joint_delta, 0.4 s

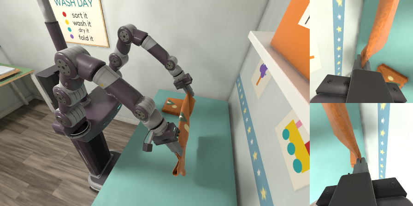R joints 3 25 -6 105 0 18 -93, 595 -219 1173, 61 -4 -79, 79 1 61, 3. L joints 0 28 -11 108 1 17 -91, 594 189 1168, 61 0 -79, -79 0 -61, 7. Torso joints 769. Base. Camera 606 -542 1662, -24 74 -63, 95 31 0

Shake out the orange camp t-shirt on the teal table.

R500500500501501499498497 L500500500500500499500494 B500500500
